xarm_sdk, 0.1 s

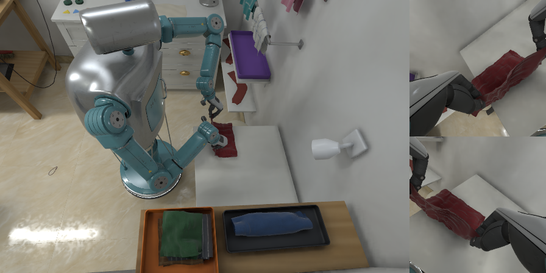R 432 -36 104, -27 8 -96, 94 22 -24, 0, tips 14 41 125, 19 52 126, 5 47 124. L 389 149 103, -21 -19 -96, -94 -23 25, 0, tips 15 -43 124, 20 -52 126, 5 -47 125. Base. Camera 401 -573 1079, -2 51 -86, 98 17 8
right.set_servo_cartesian([432.4, -36.2, 104.4, -165.8, -7.8, 101.3])
right.set_gripper_position(0)
right.move_thumb(14.0, 40.9, 124.7)
right.move_index(18.8, 51.6, 125.9)
right.move_middle(4.6, 47.3, 124.2)
left.set_servo_cartesian([389.2, 149.1, 103.1, 165.2, -7.7, -74.4])
left.set_gripper_position(0)
left.move_thumb(15.4, -42.9, 124.3)
left.move_index(20.2, -52.1, 125.9)
left.move_middle(5.2, -47.2, 125.5)
base.move(0.0, 0.0, 0.0)

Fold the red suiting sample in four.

right.set_servo_cartesian([444.3, -34.9, 102.2, -165.1, -7.6, 101.2])
right.move_thumb(17.1, 60.5, 117.3)
right.move_index(19.8, 37.2, 119.8)
right.move_middle(4.9, 42.5, 122.0)
left.set_servo_cartesian([401.7, 151.8, 101.6, 164.6, -7.9, -74.2])
left.move_thumb(16.7, -59.9, 116.9)
left.move_index(19.5, -38.3, 120.2)
left.move_middle(4.8, -40.8, 121.5)
